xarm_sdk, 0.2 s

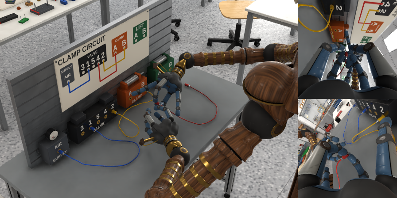R 679 -9 131, -4 93 -37, 2 -37 -93, 7, tips 0 -13 162, 125 0 173, 1 14 162, -124 -1 174. L 642 53 132, 87 -49 4, 35 67 66, 31, tips 0 25 179, 25 0 179, 0 -25 179, -25 0 179. Base. Camera -217 1160 1286, 50 -62 -61, -78 -63 0
right.set_servo_cartesian([678.8, -9.3, 131.2, -111.4, -0.2, 2.3])
right.set_gripper_position(33)
right.move_thumb(0.0, -13.4, 162.0)
right.move_index(125.4, 0.5, 173.4)
right.move_middle(0.6, 13.7, 161.8)
right.move_ring(-124.5, -0.5, 173.7)
left.set_servo_cartesian([642.5, 52.6, 132.2, 86.2, 48.9, 57.8])
left.set_gripper_position(134)
left.move_thumb(0.0, 25.0, 179.1)
left.move_index(25.2, 0.0, 178.9)
left.move_middle(0.2, -25.3, 178.7)
left.move_ring(-24.7, -0.3, 179.1)
base.move(0.0, 0.0, 0.0)

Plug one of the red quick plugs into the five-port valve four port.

right.set_servo_cartesian([678.5, 1.3, 132.8, -105.3, 0.1, 0.7])
right.set_gripper_position(0)
right.move_thumb(0.0, -10.2, 158.8)
right.move_index(128.8, 0.4, 171.1)
right.move_middle(0.4, 7.0, 157.5)
right.move_ring(-124.6, -0.6, 173.6)
left.set_servo_cartesian([642.5, 52.6, 131.6, 86.2, 48.9, 57.7])
left.move_thumb(0.0, 25.1, 179.1)
left.move_middle(0.2, -25.7, 179.3)
base.move(-0.1, 0.0, 0.0)
